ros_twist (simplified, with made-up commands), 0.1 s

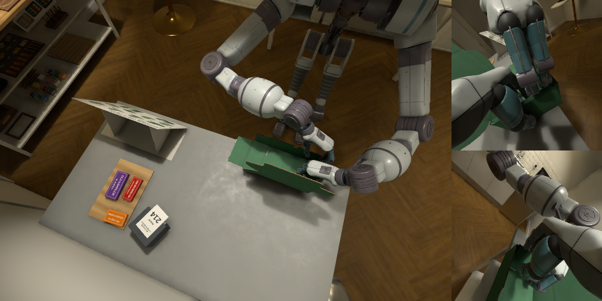R 626 74 950, 26 10 -96, 7 99 13, 39, tips 21 28 153, 29 86 154, 6 89 154. L 692 83 889, -1 -8 -100, 6 100 -8, 35, tips 21 -22 153, 32 -78 154, 5 -78 154. Base. Camera 1076 -119 1893, -34 -18 -93, -36 93 -5

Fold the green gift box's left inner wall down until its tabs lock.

right_twist: {linear: {x: -0.002, y: -0.003, z: -0.015}, angular: {x: 0.00, y: 0.00, z: 0.00}}
right_gripper: {position: 0.041}
right_thumb: {thumb_x: 0.000, thumb_y: 0.000, thumb_z: 0.000}
right_index: {index_x: 0.000, index_y: 0.000, index_z: 0.000}
right_middle: {middle_x: 0.000, middle_y: 0.000, middle_z: 0.000}
left_twist: {linear: {x: 0.000, y: 0.000, z: 0.000}, angular: {x: 0.02, y: -0.03, z: 0.00}}
left_gripper: {position: 0.019}
left_thumb: {thumb_x: 0.005, thumb_y: -0.054, thumb_z: -0.003}
left_index: {index_x: 0.000, index_y: 0.000, index_z: 0.000}
left_middle: {middle_x: 0.000, middle_y: 0.000, middle_z: 0.000}
cmd_vel: {linear: {x: 0.000, y: 0.000}, angular: {z: 0.00}}
